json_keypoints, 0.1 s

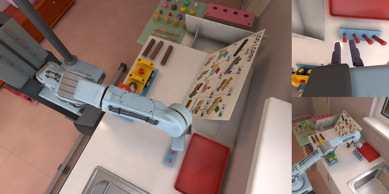R 755 -6 107, 23 7 -97, 27 -96 -1, 21. Base. Camera 709 -151 769, -21 32 -92, 90 42 -6
{"arm": {"points": [728.2, -14.3, 223.5, 750.0, 13.9, 107.2, 761.0, -25.3, 106.9]}, "base": [0.0, 0.0, 0.000]}

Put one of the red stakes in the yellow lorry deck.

{"arm": {"points": [728.2, -14.3, 219.8, 750.3, 13.4, 103.4, 761.2, -25.9, 103.2]}, "base": [0.0, -0.1, 0.000]}
